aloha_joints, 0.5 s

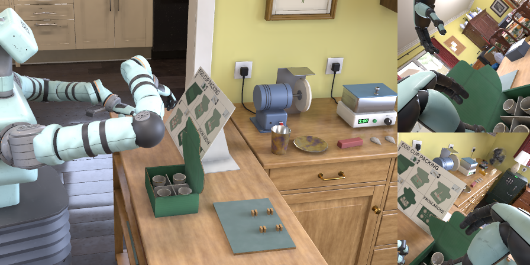R joints 98 54 -64 112 98 -91 118, 487 -28 345, 1 34 -94, 100 -3 0, 54, tips 13 6 105, 18 72 105, 3 72 105. L joints 41 55 -36 128 61 -47 35, 451 66 220, 33 -42 -85, -52 66 -53, 45, tips 13 -10 104, 18 -68 105, 3 -68 105. Torso joints 288. Base. Camera -136 -1548 1106, 40 79 -46, 90 -43 5
[0.715, 0.963, -0.636, 2.235, 1.064, -0.825, 0.613, 0.56, 0.013, -0.010, 0.104, 0.018, -0.068, 0.105, 0.003, -0.068, 0.105, 1.702, 0.945, -1.115, 1.959, 1.714, -1.583, 2.061, 0.67, 0.013, 0.006, 0.105, 0.018, 0.072, 0.105, 0.003, 0.072, 0.105, 0.288, 0.000, 0.000, 0.000]

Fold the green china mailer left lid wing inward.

[0.719, 0.953, -0.636, 2.251, 1.050, -0.851, 0.639, 0.56, 0.013, -0.010, 0.104, 0.018, -0.068, 0.105, 0.004, -0.068, 0.105, 1.701, 0.966, -1.109, 1.983, 1.719, -1.582, 2.067, 0.67, 0.013, 0.006, 0.105, 0.018, 0.073, 0.105, 0.003, 0.073, 0.105, 0.288, 0.023, 0.047, -0.166]
